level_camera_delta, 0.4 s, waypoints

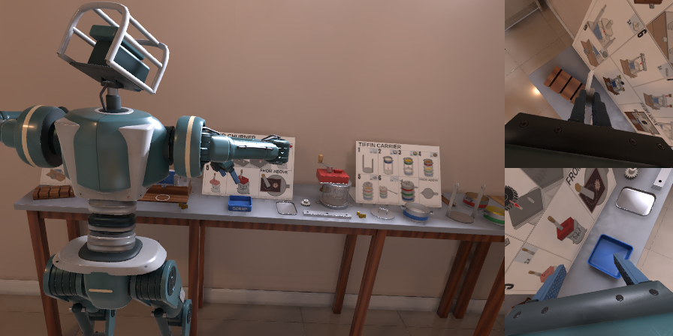R -54 565 1376, 41 85 33, 64 -1 -77, 88. L -758 532 1370, -23 94 26, 74 0 67, 13. Base. Camera 690, 3 35 94, 100 -8 0

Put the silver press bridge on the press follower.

R500500499 L499501499500500500495 B507453501
